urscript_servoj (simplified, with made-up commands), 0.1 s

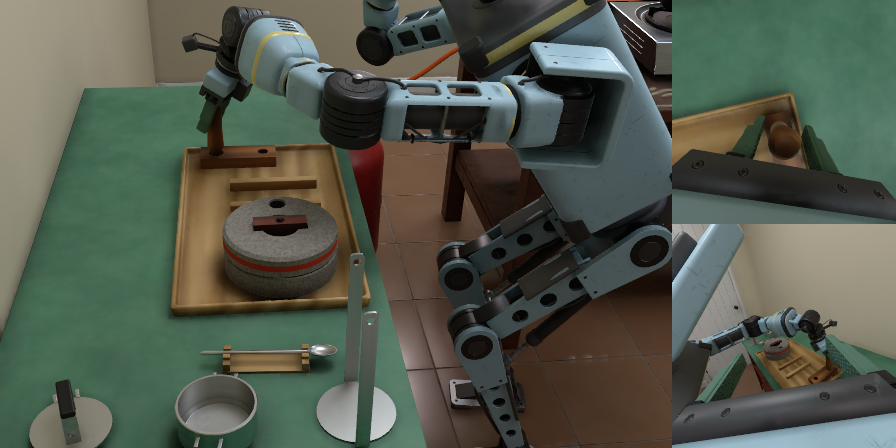R joints 84 34 13 142 -83 81 13, 376 -172 364, 43 90 -7, 90 -43 5, 110. L joints 128 16 -86 76 -103 77 41, 665 29 99, 37 -15 -92, -35 -93 1, 52. Torso joints 283. Camera 473 1429 795, -3 -83 -55, -100 2 3
right: servoj([1.4637, 0.5904, 0.2247, 2.4701, -1.4561, 1.4124, 0.2352])
right: rq_move(0)
left: servoj([2.2336, 0.2715, -1.5000, 1.3281, -1.7979, 1.3477, 0.7161])
left: rq_move(134)
set_torso([0.283])

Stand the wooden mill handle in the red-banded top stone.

left: rq_move(227)
